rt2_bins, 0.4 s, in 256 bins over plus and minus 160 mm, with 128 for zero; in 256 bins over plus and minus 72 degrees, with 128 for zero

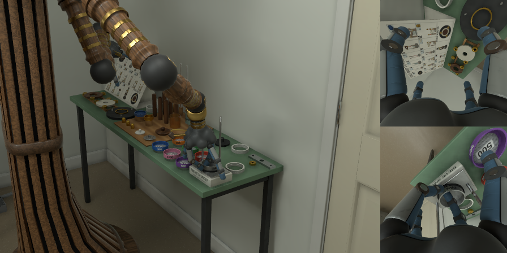R 493 -324 64, 15 4 -99, 95 26 15, 3, tips 0 -12 178, 116 0 177, 0 11 178, -115 0 177. L 396 581 246, 39 42 -82, -23 -82 -53, 195, tips 0 110 179, 110 0 179, 0 -110 179, -110 0 179. Base. Camera -257 -1940 951, 37 85 -37, 92 -39 0

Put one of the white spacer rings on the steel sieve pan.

0 124 128 145 128 128 128 236 128 125 128 146 128 117 128 130 128 108 128 116 128 128 128 128 128 128 0 128 128 128 128 128 128 128 128 128 128 128 128 128 128 128
